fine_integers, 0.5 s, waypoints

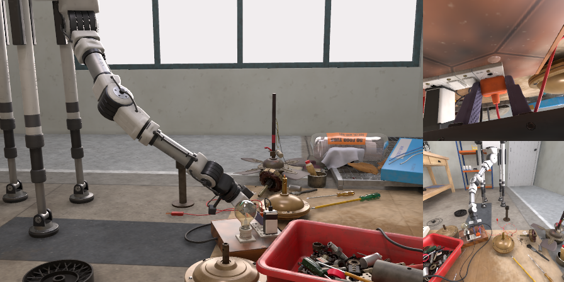R 855 -166 74, 67 22 -71, -32 95 -1, 35. Camera 870 -1581 627, -11 97 -21, 99 11 -2
85504,-16645,7376,-3924,23307,1519,3501

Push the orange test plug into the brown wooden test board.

85538,-16661,7471,-4024,23252,1465,4748
